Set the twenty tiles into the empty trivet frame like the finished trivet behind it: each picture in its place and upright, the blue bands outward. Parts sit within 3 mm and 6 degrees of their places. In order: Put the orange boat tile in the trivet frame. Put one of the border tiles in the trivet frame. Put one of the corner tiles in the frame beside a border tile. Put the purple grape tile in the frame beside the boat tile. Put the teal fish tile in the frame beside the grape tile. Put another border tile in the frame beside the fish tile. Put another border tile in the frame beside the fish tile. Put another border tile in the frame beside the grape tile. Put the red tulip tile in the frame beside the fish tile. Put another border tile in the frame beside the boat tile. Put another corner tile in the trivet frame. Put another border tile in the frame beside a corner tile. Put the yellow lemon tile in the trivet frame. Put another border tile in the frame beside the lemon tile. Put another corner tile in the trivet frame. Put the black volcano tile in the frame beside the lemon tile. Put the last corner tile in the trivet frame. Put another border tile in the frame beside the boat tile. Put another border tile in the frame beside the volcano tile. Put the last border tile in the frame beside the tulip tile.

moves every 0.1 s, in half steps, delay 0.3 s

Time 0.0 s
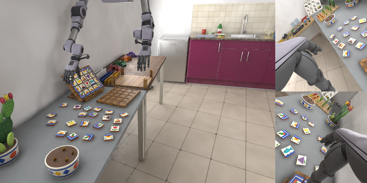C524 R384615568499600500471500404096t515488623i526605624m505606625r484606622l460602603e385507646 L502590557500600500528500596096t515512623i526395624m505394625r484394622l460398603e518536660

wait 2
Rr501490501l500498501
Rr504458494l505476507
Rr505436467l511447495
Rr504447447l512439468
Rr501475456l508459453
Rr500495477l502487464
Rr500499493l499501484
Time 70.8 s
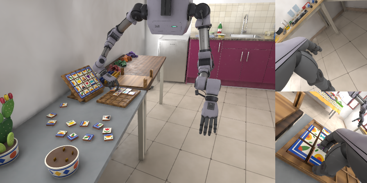C524 R444656619511599496591488460046t515516625i523577625m505577625r488543556l472539551e447555678 L581645461500600500541500591096t515512623i526395624m505394625r484394622l460398603e610592561

Rt500493500i501506500m500506500r500499502l500500502
Rt500492500m500505500r500499505l500499504
Rt500492500i500503500r500499506l500499505
Rt500493500r500499506l500499505
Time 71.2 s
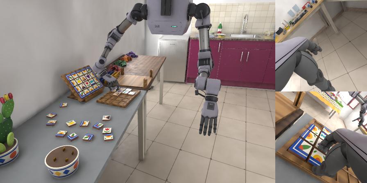C524 R444656619511599496591489460048t515516624i523579625m505579625r488543556l472539551e448557677 L581645461500600500541500591096t515512623i526395624m505394625r484394622l460398603e610592561

R500500500t500499500r500499505l500499505
R502486500505500510500t500502500r500499504
R502470498508500521500t500501500i500502500m500502500l500500502
R502464498507500517500t500498500i500504500m500504500
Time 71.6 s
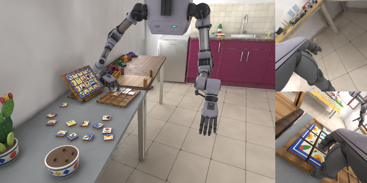C524 R444657619511599496591489460060t515508624i524583625m505583625r489541563l473538557e448557677 L581645461500600500541500591096t515512623i526395624m505394625r484394622l460398603e610592561

R502464500
R502476500
R500490500
hold
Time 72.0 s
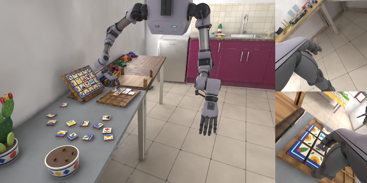C524 R444651619500600500591500460062t515508624i524586625m505585625r489540566l473538559e444549680 L581645461500600500541500591096t515512623i526395624m505394625r484394622l460398603e610592561

hold
hold
B506499504
B518499511
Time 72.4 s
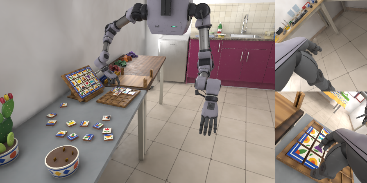C524 R445648619500600500592500460065t515507624i524587625m505587625r489540566l473538559e440544680 L581645461500600500541500591096t515512623i526395624m505394625r484394622l460398603e610592561

B533498520
B546498528
B554498533
B558498536
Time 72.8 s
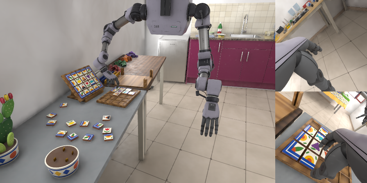C524 R442648613500600500592500462065t515507624i524587625m505587625r489540566l473538559e438544676 L582646458500600500538500592096t515512623i526395624m505394625r484394622l460398603e609592559

B557498536
B554498534
B545498528
B533498520
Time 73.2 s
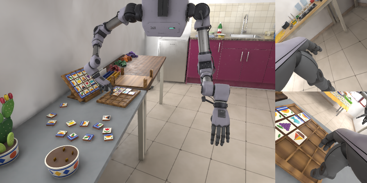C524 R433648579500600500596500471065t515507624i524587625m505587625r489540566l473538559e423544644 L587645439500600500529500596096t515512623i526395624m505394625r484394622l460398603e604592545

B518499512
hold
hold
hold
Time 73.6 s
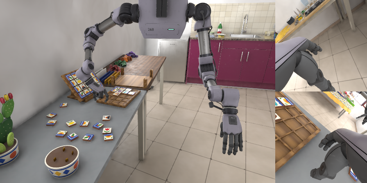C524 R428648553500600500598500479065t515507624i524587625m505587625r489540566l473538559e412544614 L593645425500600500521500598096t515512623i526395624m505394625r484394622l460398603e601592531

hold
hold
hold
hold
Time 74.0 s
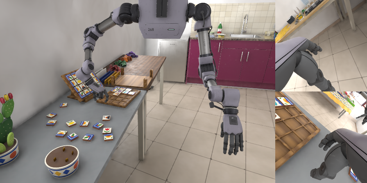C524 R428648553500600500598500479065t515507624i524587625m505587625r489540566l473538559e412544612 L594646426500600500521500598096t515512623i526395624m505394625r484394622l460398603e601592530

R506498481500498500500
R512498460500496500500
R520498433500494500500
R525496409500492500500
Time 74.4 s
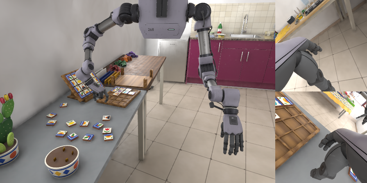C524 R428648553500600500598500479065t515507624i524587625m505587625r489540566l473538559e412544612 L593645426500600500521500598096t515512623i526395624m505394625r484394622l460398603e601592530

R530496390500490500500
R533496380500490500500
R534498377499490502500
R534498379499490502500
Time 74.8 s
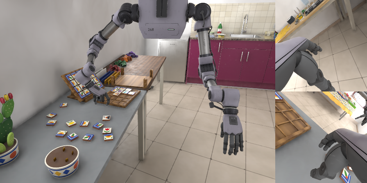C524 R433648536500600500599500485065t515507624i524587625m505587625r489540566l473538559e420560609 L593645426500600500521500598096t515512623i526395624m505394625r484394622l460398603e601592530

R535502375500488500500
R532506376500488500500
R531512388499490502500
R526518405499492502500
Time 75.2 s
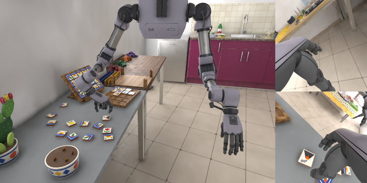C524 R440647509500600500600500492065t515507624i524587625m505587625r489540566l473538559e438583586 L593645426500600500521500598096t515512623i526395624m505394625r484394622l460398603e601592530

R520520431499494502500
R513518456499496502500
R506512479
hold
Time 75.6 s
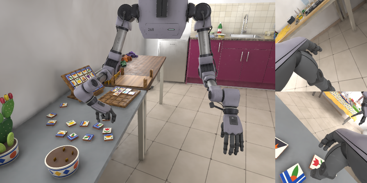C524 R446650486501600500600499500065t515507624i524587625m505587625r489540566l473538559e453589557 L594645426500600500521500598096t515512623i526395624m505394625r484394622l460398603e601592530

hold
R499500502500500500500
R499506502t500502500i500499500m500498500
R498530501m500499500
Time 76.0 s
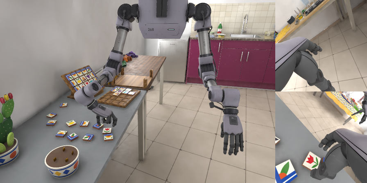C524 R448652482500600500600500501065t515507624i524587625m505587625r489540566l473538559e456588549 L593645426500600500521500598096t515512623i526395624m505394625r484394622l460398603e601592530

R498552501t500507500i500497500m500497500r500500499l500500499
R500544500t500502500r500500501l500500501
R500528500t500504500i499495500m500495500
R500514500t500505500i499492500m500493500r500500501l500500501
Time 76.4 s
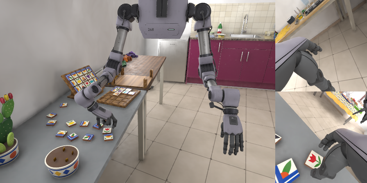C524 R447657483500600500600500501063t515508624i524586625m505586625r489540566l473538559e456587548 L593645426500600500521500598096t515512623i526395624m505394625r484394622l460398603e601592530

R500506500t500509500i499490500m500490500
Rt500511500i499489500m500489500
Rt500510500i500495500m500495500
Rt500502499i500499499m500499499r500500499l500500499
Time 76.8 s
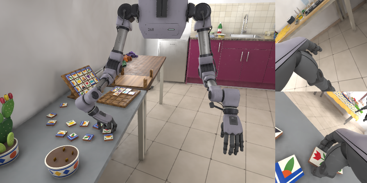C524 R447663483500600500600500501051t515514624i523579626m505580625r489540566l473538560e457587545 L593645426500600500521500598096t515512623i526395624m505394625r484394622l460398603e601592530

Rt501508498i500497499m500498498r500500497l500500498
R500500500t501513497i500494499m500494498l500500497
R500484500t501514498r500500497
R499468502t501514498i499492499m500492499r500500497l500500498
R500460508500498500500t501514498i499491499r500500497l500500498
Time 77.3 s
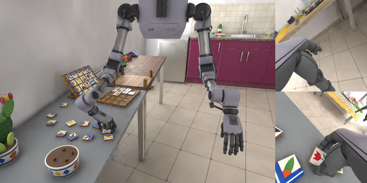C524 R447663482500600500600500501045t515516624i523576625m505576625r489540565l473538559e457587545 L593645426500600500521500598096t515512623i526395624m505394625r484394622l460398603e601592530

R503458520500496500500r500500497l500500498
R506450543500492500500r500500497l500500498
R510450572500486500500
R514466600501482498500t501515498i499493499r500501497l500501498
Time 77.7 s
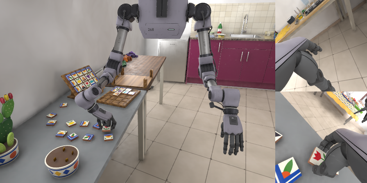C524 R447657483500600500600500502043t515517624i523575625m505575625r489540562l473538556e456588548 L593645426500600500521500598096t515512623i526395624m505394625r484394622l460398603e601592530

R518484622501476498500
R518496630501472498500
R519500633502470499500r500501499l500501498
R520502629502470499500
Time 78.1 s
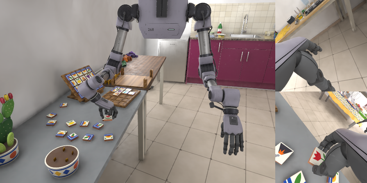C524 R449647498499600499599501511043t515517624i523575626m505575625r488540558l473538554e454590566 L593645426500600500521500598096t515512623i526395624m505394625r484394622l460398603e601592530

R520502629500466500500
R521502633500462500500
R520502629502460499500
R519502627502458499500
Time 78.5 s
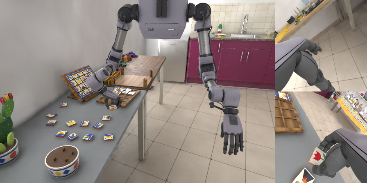C524 R454646526500600499595500533043t515517624i523575626m505575625r488542556l472539552e453589591 L593645426500600500521500598096t515512623i526395624m505394625r484394622l460398603e602592530

R519504627502458501500
R518506628502456501500
R517508628500452500500
R514512617500456500500
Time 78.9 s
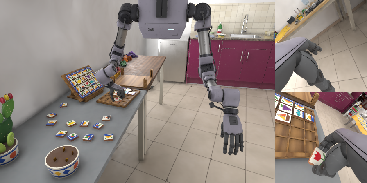C524 R458647555500600499580500560043t515517624i523575626m505575625r488542556l472539551e458581613 L593645426500600500521500598096t515512623i526395624m505394625r484394622l460398603e601592530

R514516602502462501500
R509516576501470502500
R506514552501478502500
R503510526
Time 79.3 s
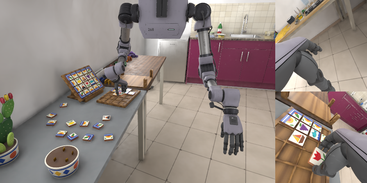C524 R462648583501600499555501583043t515517624i523575626m505575625r488542556l472539551e472572631 L594645426500600500521500598096t515512623i526395624m505394625r484394622l460398603e601592530

hold
hold
R500500500500500500500
R500502500502500499500t501511498i500494499m500494498r500501499l500501499
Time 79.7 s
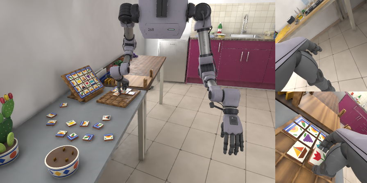C524 R464651595500600500541500591043t515517624i523575626m505575625r488542556l472539551e482567636 L594645426500600500521500598096t515512623i526395624m505394625r484394622l460398603e601592530

R497512495512500495500t500504500i500498500m500498500r500501500l500501500
R497522491521502492500t500499500i500501500m500501500r500499500l500499500
R498522493517502492500r500499501l500499501
R499516498
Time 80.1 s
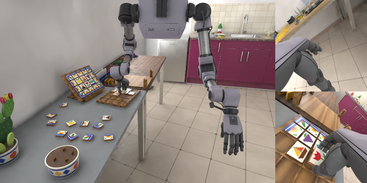C524 R464652595500600500541499591043t515517624i523575626m505575625r488542556l472540551e482568636 L594645426500600500521500598096t515512623i526395624m505394625r484394622l460398603e601592530

R499510502
R500506500t500498500i500502500m500502500
R500502500t500494500i501506500m500506500r500500502l500500501
Rt500493500i501507500m500507500r500499505l500499504
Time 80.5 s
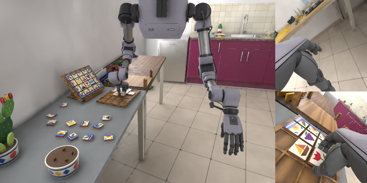C524 R463656594505599511541488590047t515515624i523576626m505577626r488542557l473539552e480574629 L593645426500600500521500598096t515512623i526395624m505394625r484394622l460398603e601592530

Rt500497500m500505500r500499505l500499505
Rr500499506l500499505
Rr500499505l500499504
Ri500499500
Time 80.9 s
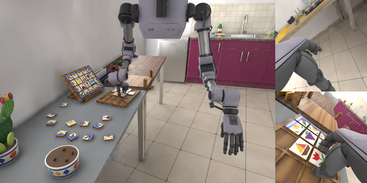C524 R463657594505599511541488590056t515510624i524581626m505581626r488541559l473539553e480574629 L593645426500600500521500598096t515512623i526395624m505394625r484394622l460398603e601592530

hold
hold
hold
R501484502488500505500
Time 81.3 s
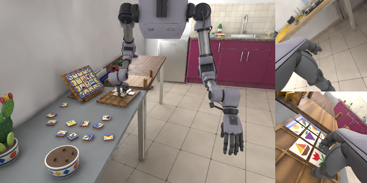C524 R463657594505599511541488590058t515510624i524583626m505583626r489540566l473537559e480574629 L593645426500600500521500598096t515512623i526395624m505394625r484394622l460398603e601592530

R504466501478500510500t500498500i500502500m500502500
R500462492483504508500t500496500i500504500m500504500
R498468472493512502500
R491474439498526499500t500498500
R489480409500536500500
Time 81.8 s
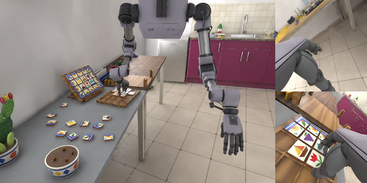C524 R464652594501600501542498591059t515509624i524584626m505584626r489540566l473537559e481570634 L594645426500600500521500598096t515512623i526395624m505394625r484394622l460398603e601592530

R487488388500544500500
R488496378500546500500
R486500371501546498500
R486500371501544498500
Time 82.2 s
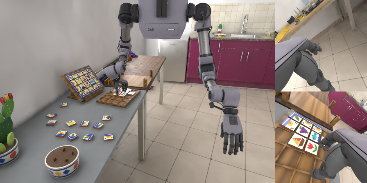C524 R462647579500600500560500580065t515507624i524587626m505587626r489540566l473537559e472572631 L593645426500600500521500598096t515512623i526395624m505394625r484394622l460398603e601592530

R487500369498540499500
R488500369498534499500
R489500374498530499500
R490500372498526499500
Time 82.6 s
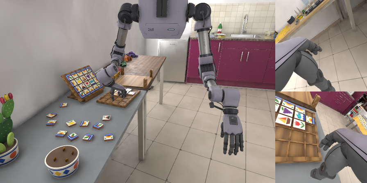C524 R459646551500600501584500555065t515507624i524587626m505587626r489540566l473537559e459582613 L593645426500600500521500598096t515512623i526395624m505394625r484394622l460398603e601592530

R489500374500522500500
R492500372500520500500
R491500374498516501500
R489502374498514501500
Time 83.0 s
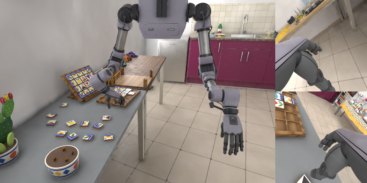C524 R456647523500600500594499535065t515507624i524587626m505587626r489540566l473537559e457590589 L593645426500600500521500598096t515512623i526395624m505394625r484394622l460398603e601592530

R489504374499512502500
R491506374499512502500
R492514385498510499500
R493520402498508499500
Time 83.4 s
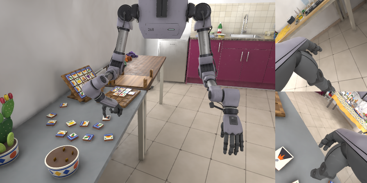C524 R454647495500600500597500524065t515507624i524587626m505587626r489540566l473537559e460592562 L593645426500600500521500598096t515512623i526395624m505394625r484394622l460398603e601592530

R494522429
R496518457498502501500
R498512485
hold
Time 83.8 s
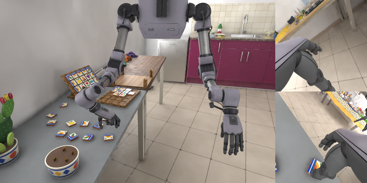C524 R452650471501600501599499517065t515507624i524587626m505587626r489540566l473537559e460583535 L593645426500600500521500598096t515512623i526395624m505394625r484394622l460398603e601592530

R499502502499500502500
R500500500
hold
R500506500t500502500i500499500m500498500
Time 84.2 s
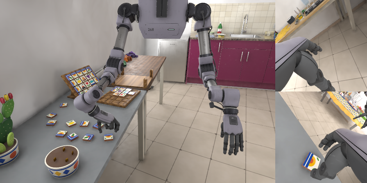C524 R452652467500600500599500516065t515507624i524587626m505587626r489540566l473537559e460579528 L593645426500600500521500598096t515512623i526395624m505394625r484394622l460398603e601592530

R498530501i500500499m500499500
R496552499500502500500t500506500i500498500m500497500r500500499l500500499
R498546499t500502500r500500501l500500501
R500528500t500504500i500495500m500494500
